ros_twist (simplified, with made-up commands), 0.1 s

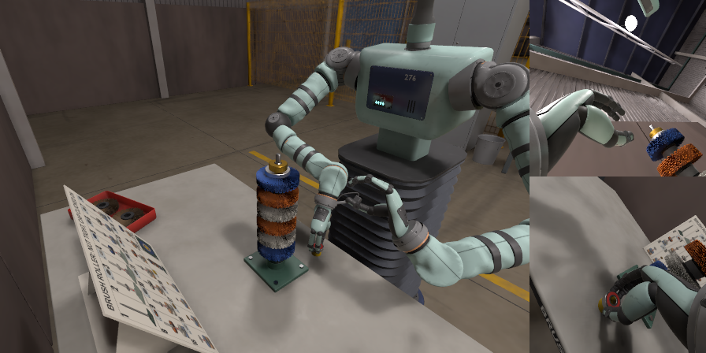R 408 32 30, 0 -1 -100, 94 34 0, 23, tips 13 21 104, 20 56 105, 5 56 105. L 472 156 291, 37 -93 0, 0 0 -100, 29, tips 13 -19 105, 21 -60 105, 6 -60 105. Base. Camera 914 438 585, -54 -70 -46, -79 61 0

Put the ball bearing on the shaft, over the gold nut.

right_twist: {linear: {x: 0.000, y: 0.007, z: 0.188}, angular: {x: 0.00, y: 0.00, z: 0.00}}
right_gripper: {position: 0.008}
right_thumb: {thumb_x: 0.000, thumb_y: 0.000, thumb_z: 0.000}
right_index: {index_x: 0.000, index_y: 0.000, index_z: 0.000}
right_middle: {middle_x: 0.000, middle_y: 0.000, middle_z: 0.000}
left_twist: {linear: {x: 0.000, y: 0.000, z: 0.000}, angular: {x: 0.00, y: 0.00, z: 0.00}}
left_gripper: {position: 0.028}
left_thumb: {thumb_x: 0.000, thumb_y: 0.000, thumb_z: 0.000}
left_index: {index_x: 0.000, index_y: 0.000, index_z: 0.000}
left_middle: {middle_x: 0.000, middle_y: 0.000, middle_z: 0.000}
cmd_vel: {linear: {x: 0.000, y: 0.000}, angular: {z: 0.00}}
